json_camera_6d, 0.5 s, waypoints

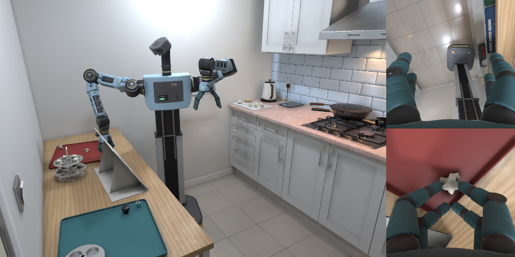R -586 161 1783, 2 94 33, 53 -29 79, 21, tips 19 -19 131, 19 18 131, -19 9 128, -19 -8 128. L 77 -123 1414, 3 94 33, -98 9 -18, 112, tips 19 66 131, 19 -66 131, -19 -66 131, -19 66 131. Base. Camera 760, -3 -94 -33
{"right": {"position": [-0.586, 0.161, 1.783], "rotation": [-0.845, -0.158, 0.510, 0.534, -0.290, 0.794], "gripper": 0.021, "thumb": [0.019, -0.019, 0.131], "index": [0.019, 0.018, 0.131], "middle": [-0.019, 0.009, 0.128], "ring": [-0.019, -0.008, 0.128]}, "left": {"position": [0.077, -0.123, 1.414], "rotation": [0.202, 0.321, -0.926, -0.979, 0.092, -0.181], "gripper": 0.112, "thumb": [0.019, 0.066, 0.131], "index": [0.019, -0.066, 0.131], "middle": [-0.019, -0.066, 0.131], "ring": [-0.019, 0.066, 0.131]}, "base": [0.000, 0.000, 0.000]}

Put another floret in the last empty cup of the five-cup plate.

{"right": {"position": [-0.644, 0.104, 1.701], "rotation": [-0.580, -0.255, 0.773, 0.814, -0.207, 0.542], "gripper": 0.007, "thumb": [0.019, -0.015, 0.130], "index": [0.019, 0.008, 0.128], "middle": [-0.019, 0.011, 0.129], "ring": [-0.019, -0.011, 0.129]}, "left": {"position": [0.077, -0.123, 1.415], "rotation": [0.202, 0.320, -0.926, -0.979, 0.092, -0.181], "gripper": 0.112, "thumb": [0.019, 0.066, 0.131], "index": [0.019, -0.066, 0.131], "middle": [-0.019, -0.066, 0.131], "ring": [-0.019, 0.066, 0.131]}, "base": [0.000, 0.000, 0.000]}
